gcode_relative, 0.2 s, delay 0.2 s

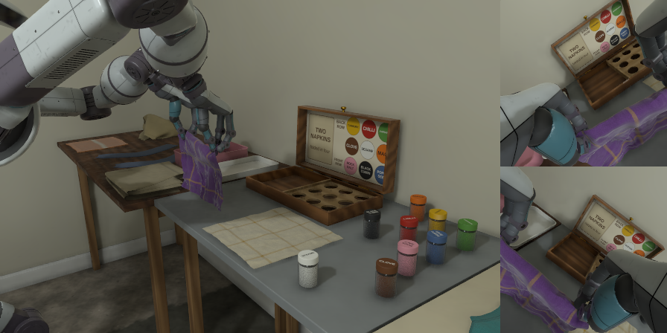R 634 -208 217, -5 0 -100, 100 3 -5, 0, tips 20 54 151, 31 64 153, 6 66 153. L 643 -16 218, -4 0 -100, -99 11 4, 0, tips 22 -55 150, 29 -71 154, 6 -68 152. Base. Camera 23 -1224 497, 56 78 -28, 81 -59 -4

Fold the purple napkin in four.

T1 G91 G1 X-5.9 Y0.0 Z10.5 A0.0 B0.2 C0.0 S0.4
T2 G91 G1 X-5.3 Y0.0 Z10.0 A-0.3 B0.8 C0.0 S0.5
